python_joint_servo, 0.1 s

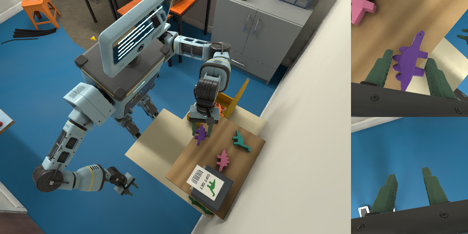R joints 52 80 -92 116 5 -36 -93, 306 -417 682, 43 1 -90, 0 -100 -1, 40. L joints 121 11 -71 85 -89 87 15, 513 -64 1168, 20 -37 -91, -87 -49 0, 51. Torso joints 445. Base. Camera 639 -373 1936, -30 35 -89, 80 59 -3
right.servo_j([0.902, 1.398, -1.601, 2.029, 0.081, -0.627, -1.623])
right.gripper.move(0.040)
left.servo_j([2.115, 0.185, -1.246, 1.480, -1.551, 1.515, 0.264])
left.gripper.move(0.051)
torso.move(0.445)
base.move(0.000, 0.000, 0.000)

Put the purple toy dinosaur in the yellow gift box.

right.servo_j([0.904, 1.402, -1.599, 2.035, 0.083, -0.630, -1.625])
left.servo_j([2.122, 0.321, -1.227, 1.661, -1.501, 1.535, 0.318])
left.gripper.move(0.034)
torso.move(0.444)
